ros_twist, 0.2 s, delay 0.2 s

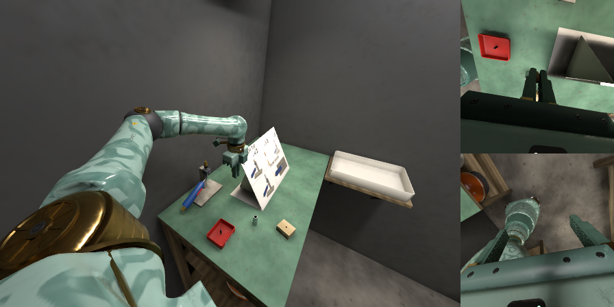R 314 -266 1237, 0 0 -100, 0 -100 0, 110. L 467 445 1078, 1 -1 -100, 99 17 1, 6. Base. Head 48 31. Camera 95 67 1504, 57 63 -52, 74 -67 0

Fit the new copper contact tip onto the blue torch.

right_twist: {linear: {x: 0.000, y: 0.000, z: 0.000}, angular: {x: 0.00, y: 0.00, z: 0.00}}
right_gripper: {position: 0.110}
left_twist: {linear: {x: -0.035, y: 0.213, z: 0.083}, angular: {x: 0.01, y: 0.02, z: 0.70}}
left_gripper: {position: 0.000}
cmd_vel: {linear: {x: 0.000, y: 0.000}, angular: {z: 0.00}}
head: {pan: 0.00, tilt: 0.00}
